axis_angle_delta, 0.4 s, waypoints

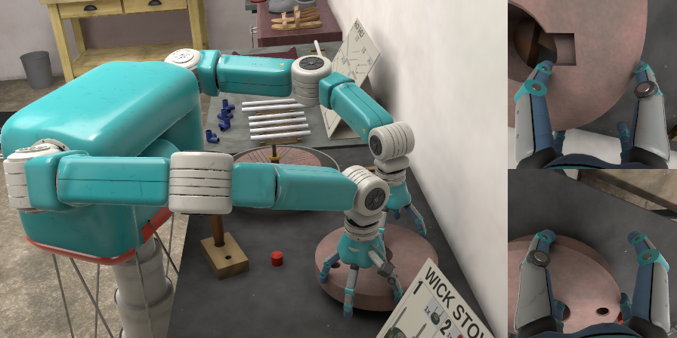R 560 -84 63, -1 0 -100, -100 9 1, 126, tips 0 -71 123, 69 0 123, 0 72 122, -72 0 122. L 578 117 62, 1 0 -100, -100 9 -1, 126, tips 0 72 123, 72 0 122, 0 -72 122, -68 0 123. Base. Camera 736 -927 785, -35 81 -47, 93 36 -8

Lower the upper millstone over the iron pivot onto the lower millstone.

right position: 0.0 0.0 0.0; thumb: 0.0 -0.8 -0.3; index: -2.0 0.0 0.0; middle: 0.0 0.5 -0.1; ring: 0.1 0.0 0.1
left position: 0.0 0.0 0.0; rotation: -0.37 -0.43 -0.82 0.1; thumb: 0.0 0.8 -0.3; index: -0.1 0.0 0.1; middle: 0.0 -0.5 -0.1; ring: 1.9 0.0 0.0
base: 0.0 0.0 0.0
